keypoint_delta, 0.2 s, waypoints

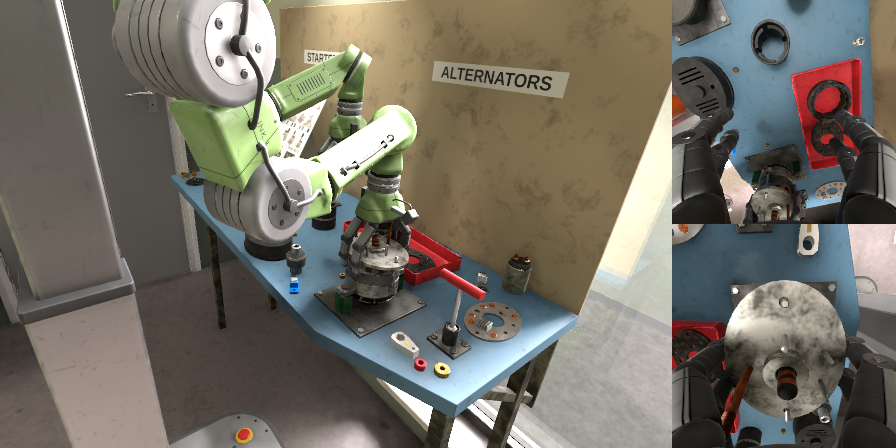R 94 393 670, -2 100 1, -82 -1 -57, 101, tips 19 -58 147, 18 59 147, -18 59 146, -18 -56 147. L 38 306 931, 0 100 0, 96 0 27, 114, tips 18 65 147, 18 -65 147, -18 -65 147, -18 65 147. Base. Camera 500, 2 43 90, 100 -4 0

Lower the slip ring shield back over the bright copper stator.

R500500500495501497503500501t500499501i500500501m500500501r500499500 L501500501t500500500i500500500m500500500r500500500 B500500500
